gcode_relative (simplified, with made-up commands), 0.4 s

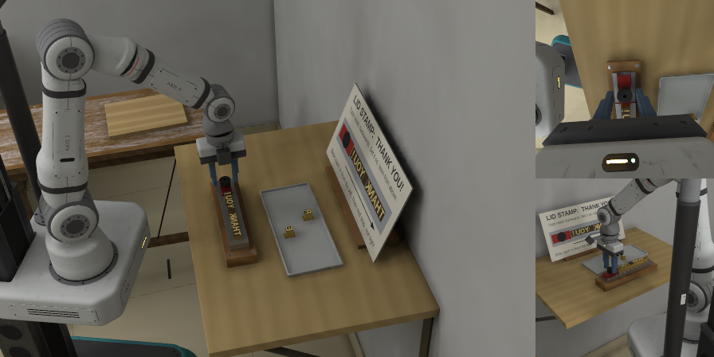R 378 203 78, 0 0 -100, 93 36 0, 40. Camera 725 -1154 1242, -13 75 -64, 99 13 -5

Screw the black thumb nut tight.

G91 G1 X0.1 Y-0.1 Z28.1
